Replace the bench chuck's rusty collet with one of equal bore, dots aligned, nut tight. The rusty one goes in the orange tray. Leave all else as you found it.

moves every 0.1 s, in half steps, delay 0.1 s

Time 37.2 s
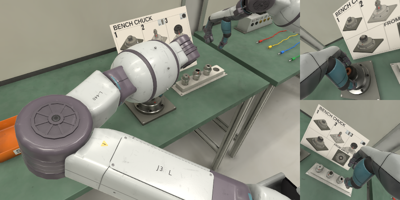C544 R576613461500600500444500583045t521525653i530591655m506591654e702593433 L509643415498600500580501440062t522483653i530400654m506401655e465578307

L500498500501532498500t499496500i500505500m500505500
L500500500501516498500i500504500m500505500
Lt500496500i500499500m500505500
Lt500501500i500499500m500501500
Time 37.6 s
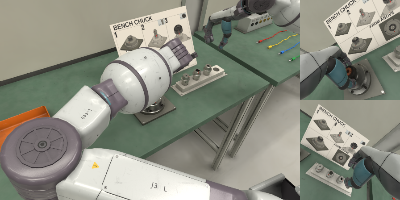C544 R577613461500600500444500583045t521525653i530591655m506591654e702593433 L509643414498600500566501424054t521479653i530405654m506405655e462584298

Lt501491499i500506500m500503499
L502500501501496498500t501481497i500513499m500506498
L502500501501482498500t502474494i500517497m501509497
L502500501500464500500t502476495
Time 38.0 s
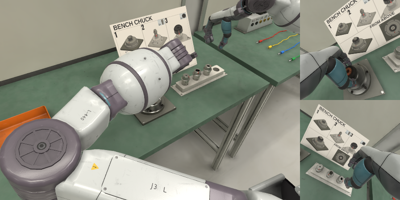C544 R577613461500600500444500583045t521525653i530591655m506591654e702593433 L509643414499600501567501426051t521477653i530406655m505407654e462584298

L502500501498442499500t502474495i500517497m501511498e520476562
L502500501498422499500i499517497
L503500499498410499500e539474598
L504500500497404501500
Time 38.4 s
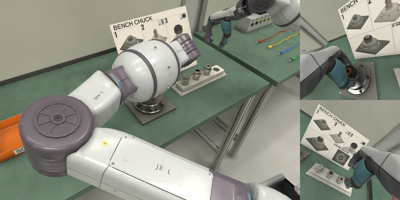C544 R577613461500600500444500583045t521525653i530591655m506591654e702593433 L509643415500600501593501463049t521476653i531406655m506406655e465580309

L504502500497402501500e549468594
L504502500496402500500e559440583
L507502499496408500500e556440568
L507502499497420501500e552446554
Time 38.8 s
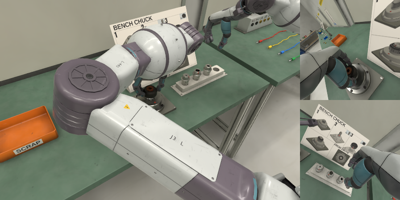C544 R576613461500600500444500583045t521525653i530591655m506591654e702593434 L509643415499600501595500533049t523475653i530405655m506406655e474573327

L505502498497442501500e537464537
L507500499498464499500
L507496499498482499500
L505490498t498477494i499520496m500512497
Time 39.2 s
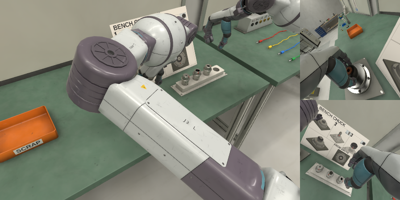C544 R576613461500600500444500583045t521525653i530591655m506591654e702593433 L509643415498600500576501565049t524475653i530405655m506406655e481565334

hold
hold
hold
hold
L507482499
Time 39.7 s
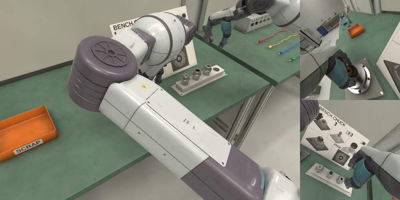C544 R576613461500600500444500583045t521525653i530591655m506591654e702593433 L509642415498600500575502566049t524475653i530405655m505406655e481565335

L504468500t497477495
L499450497499504502500
L489444491499508502500e501470478
L469460482500520500500e488476459
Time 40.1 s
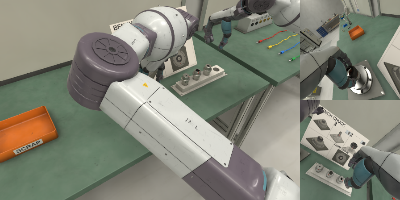C544 R577613461500600500444500583045t521525653i530591655m506591654e702593433 L509636415498600499576502565049t521477653i530407654m505407655e482563334

L452484475500530500500t500474494i499516497
L441500470501536503500
L441504467501536503500
L442508468502536501500e461514423
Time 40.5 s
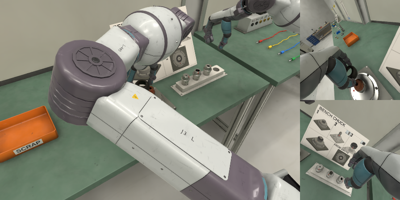C544 R576613461500600500444500583045t521525653i530591655m506591654e702593433 L499632409497600500589503546049t520477653i530407654m505407655e477561323

L442512468502538501500e463518419
L443520466499538502500e457536417
L442528465499536502500e454562419
L438540468502536501500e454576415
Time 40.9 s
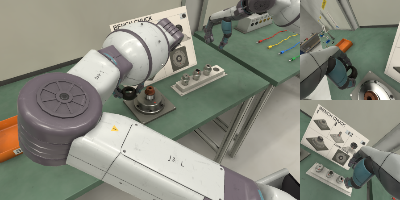C544 R577613461500600500444500583045t521525653i530591655m506591654e702593433 L487635402497600500598503520049t520477653i530407654m505407655e469566306

L436550467502536501500t502474494e458580410
L439554466502536501500e463586406
L442554465502536501500e471582404
L444554469502532501500e481570411
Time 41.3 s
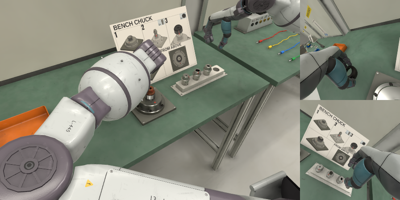C544 R576613461500600500444500583045t521525653i530591655m506591654e702593433 L474646395497600501600503493049t521477653i530407654m505407655e460583288

L453552474502528501500e489558425
L472548484503516499500e494544453
L490546494501506498500t501480496i500513498m501508498e496530479
L500534500t500493499i500504499m500503499
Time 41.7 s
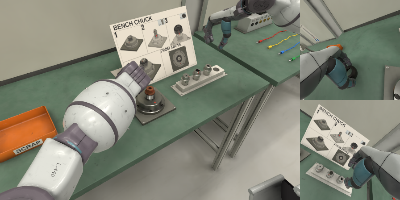C544 R576613461500600500444500583045t521525653i530591655m506591654e702593434 L466657390497600502597503477049t521477653i530407654m505407655e458595273

L502522501t500501500i500499500m500499500
L500510500502500501500
Li500499500m500499500
Lt500501500i500499500m500499500
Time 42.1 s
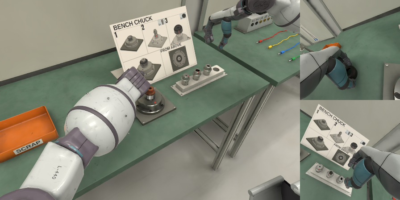C544 R577613461500600500444500583045t521525653i530591655m506591654e702593433 L466661391497600502597503476053t520479653i530405654m505406655e458598273

Lt500502500i500497500m500497500
Lt500507500i500493500m500493500
Lt501507500
Lt501504500i500496500m501496500
Li499500500
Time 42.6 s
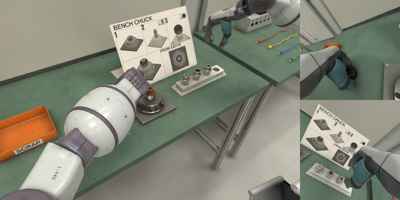C544 R577613461500600500444500583045t521525653i530591655m506591654e702593433 L466661391497600502597503476065t521484653i530399655m505400655e458598273

Li500501500
L500498500
L500488500
L502472501
L503448502500502500500
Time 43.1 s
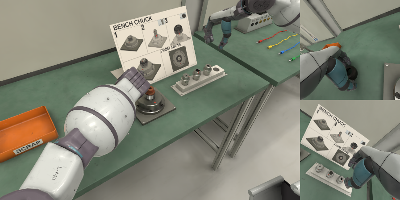C544 R577613461500600500444500583045t521525653i530591655m506591654e702593433 L466660391497600502597503476066t521486653i530399655m506399655e458598273

L510428506500506500500t500498500i500502500m500502500
L528426516500518500500t500495500i500505500m500506500
L548436525499528502500t500491500i500509500e503472511
L557446529499534502500t500495500i500505500m500506500e503476515
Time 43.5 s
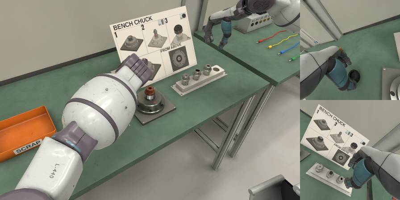C544 R577613461500600500444500583045t521525653i530591655m506591654e702593433 L468649392497600503596503473065t521485653i530400655m506400655e458595273

L558454532500536500500t500496500i500505500m500506500e500496516
L557462529498536499500t500497500i500503500
L557466529500536500500t500497500
L557468529502536501500t500499500
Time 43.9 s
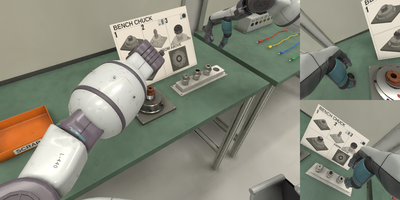C544 R577613461500600500444500583045t521525653i530591655m506591654e702593433 L481637399497600502585504447049t522478653i530408655m506408655e458592277

L559474530502536501500t500493499i500505499m500503499
L557480529502536501500t499500500i499500500m500500499
L557486529502536501500t500499500i500499500e503486515
L557490529503536499500m500499500
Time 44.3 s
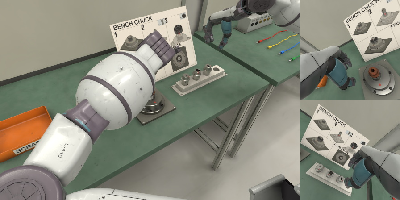C544 R577613461500600500444500583045t521525653i530591655m506591654e702593433 L493631405496600503568505427041t522473653i530412654m506411654e459590281

L557492529503536499500i500499500
L553494528503534499500
L546496524503530499500
L533498519503520499500
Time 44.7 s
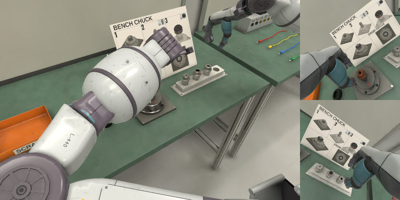C544 R577613461500600500444500583045t521525653i530591655m506591654e702593433 L505629411496600505547507412045t521475653i530409654m506410654e459588285

L521498512503512499500
L509498505501506498500
hold
hold
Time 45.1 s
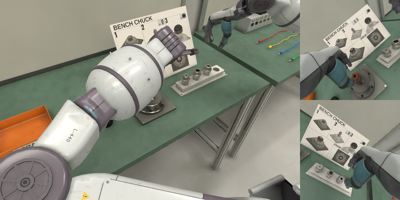C544 R577613461500600500444500583045t521525653i530591655m506591654e702593433 L510629414497600507537507407045t521475653i529409654m506410654e459588288

hold
L500516500t500496500i500503500m500503500
L500532500t500497500i500501500m500501500e499504497
L498546499t501489498i500506499m500503499
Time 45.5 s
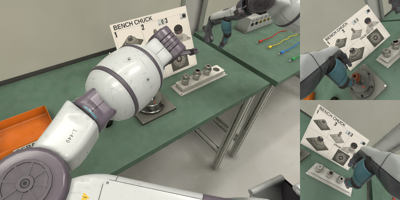C544 R577613461500600500444500583045t521525653i530591655m506591654e702593433 L510629414497600507537507407045t521474653i529409654m506410654e459589287

L496550500t500499500i500501500m500502500
L496542500t500497500i500504500m500504500
L498528499t499500501m500503501
L501514498t499497500i500504500m500504500
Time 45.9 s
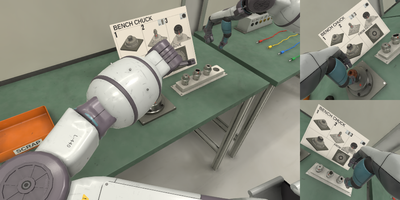C544 R577613461500600500444500583045t521525653i530591655m506591654e702593433 L509639414497600507537507407035t522469653i529413654m506413654e459592287

Lt500497500i500504500m500504500
L500500500500502500500t500496500m500505500
Li500504500m500504500
Lt500497500i500504500m500504500
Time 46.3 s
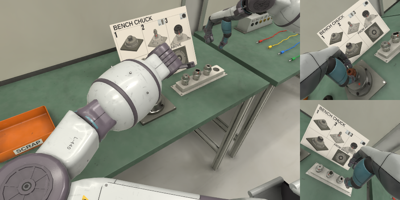C544 R577613461500600500444500583045t521525653i530591655m506591654e702593433 L509641414497600507536507407027t521465653i529418654m506418654e458593286

Lt500502500i500501500m500505500
Li500499500
Lt500493498i500504499m500501499
Lt501483496i500510498m500503498
hold
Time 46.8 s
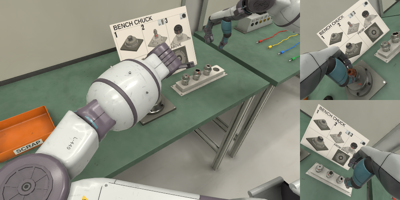C544 R577613461500600500444500583045t521525653i530591655m506591654e702593433 L509641414497600507536507407024t521466653i529419654m506423655e458593286

Lt501484496i500510497m500505498
Lt502484496i500511497m500506498
L499498502t502482495i500512496m500507497
L500486500
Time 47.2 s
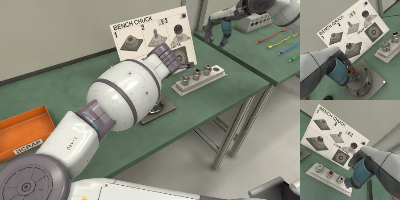C544 R577613461500600500444500583045t521525653i530591655m506591654e702593433 L509641414497600507536507407020t521463653i530421654m506423654e458593286

L500472500t502481494i499512496
R500502500500496500500 L500452500t502478494i499514496m501507498e505478503
R502502501500490500500 L498434499t502476492i499515495m501508497e504474500
R503506502502482501500 L487418495500498500500e504474493
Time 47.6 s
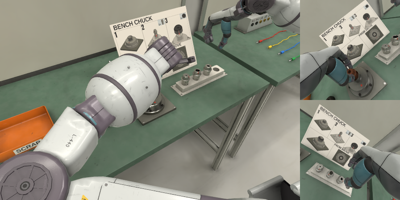C544 R576614461500600500442500582045t521525653i530591655m506591654e702594434 L509634414497600507536507407020t522462653i530421654m506423654e459591286

R505508503502474501500 L469416490500496500500t502476492i499516495e503478483
R505512503501472503500 L439448478500492500500
R505510503501470503500 L413482467500490500500e492530445
R503512504501470503500 L396506460500488500500e492542436
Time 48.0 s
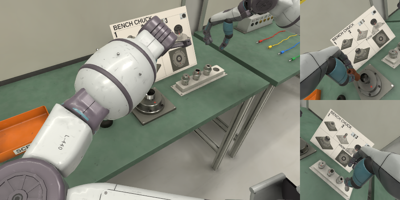C544 R578616462499600501428498570045t521525653i530591655m506591654e706596433 L500621411497600507540507409020t522462653i530421654m506423654e459587282

R503510504501470503500 L393506461500488500500
R504512505499470502500 L398504461500488500500
R507510504501470503500 L401502461499488502500
R507514504501470503500 L399504460499488502500
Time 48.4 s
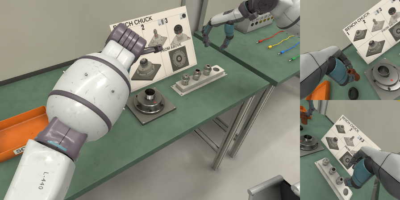C544 R578617463498600502416497554045t521525653i530591655m506591654e709601433 L481623403497600507547507412020t522462653i530421654m506423654e458595269

R504514505501470503500 L398506461499488502500
R504516505499470502500 L398504461500488500500e506512453
R504518505499470502500 L398504461500486500500
R506516506501470503500 L401502461501488503500
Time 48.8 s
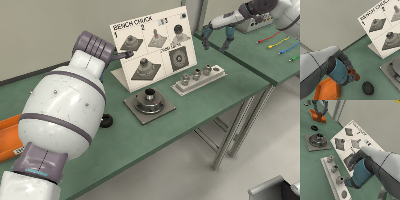C544 R579621464496600502405495532045t521525653i530591655m506591654e710606432 L457624394497600506555507417020t522462653i529421654m506423654e459600258

R506520506499470502500 L401506461501488503500
R506522506499470502500 L398504461501488503500
R504526505499470502500e497520501 L398506461499488502500
R506534506499470502500e495522502 L398508461499488502500
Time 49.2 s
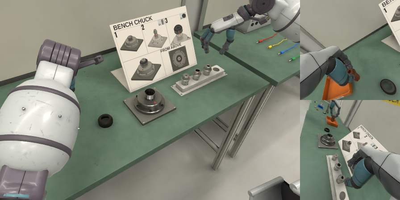C544 R580625465494600501401494510045t521525653i530591655m506591654e710611432 L435626386496600506562507422020t522462653i529421654m506423654e460603250

R506540506499472502500e496526500 L402510461502490501500
R504540505500482500500 L409516465502494501500
R503532502500492500500 L417520468499496502500
R502520501 L440518476
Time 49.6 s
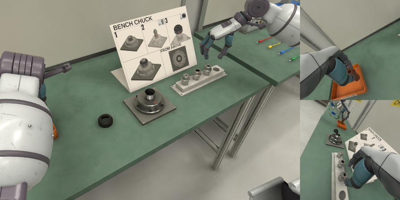C544 R581633466493600500400493493045t521525653i530591655m506591654e709616432 L415629378496600506567507426020t522462653i529421654m506423654e461605246

L465510485
L487502495
hold
hold
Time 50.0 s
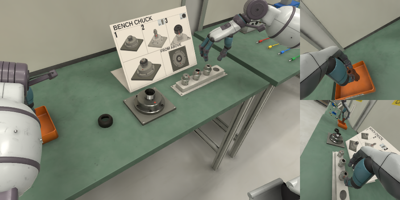C544 R581635466493600500401493493045t521525653i530591655m506591654e710618432 L408632375495600505567507426020t522462653i529421654m506423654e461606245

hold
R492510498 L500508500t501477492i500517494
R484522496t500502500i500497500m500499500 L501520498
R484540496t500501500i500499500m500500501 L501540498503500499500
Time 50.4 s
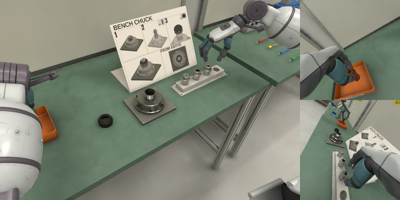C544 R580636466493600500401493493045t521525653i530591655m506591654e709618432 L408633375495600505567507426020t522462653i530421654m506423654e461606245

R492548498t501506499i500496499m500499500 L501550498
R501544498t500501500i500498500m500499500 L499550497
R503528499t500504500i500495500m500495500 L501538498t501482495i499512496m500506498
R501512498t500503500m500495500 L503526499t500494499i500504499m500502500
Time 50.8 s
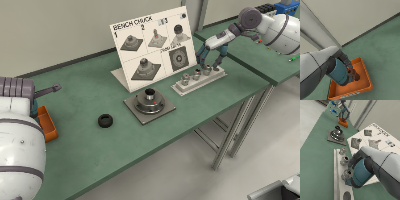C544 R578645465493600499400493493039t522529653i530587654m506590654e709622432 L408643375496600506567508426020t522462653i530422654m506423654e462607243

R501504498t500504500i500495500m500495500 L501516498t500501500i500499500m500499500
Rt500504500i500495500m500495500 L500508500
Ri500495500m500495500 Li500499500
Rt500503500i500495500m500495500 Lt500500499i500499500m500499500
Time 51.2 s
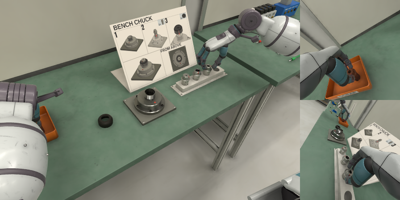C544 R578646465493600500401493493029t522533653i530581655m506583655e709623432 L408647375495600507567508426023t522464653i530420655m506421654e462608242

Rt500504500i500499500m500495500 Lt500503500i500497500m500497500
Ri500501500m500495500 Lt500507500i500493500m500491500
Rt500499500m500498500 Lt500510501i499489500m500489500
Rt500508498i500491498m500497499 Lt500508500
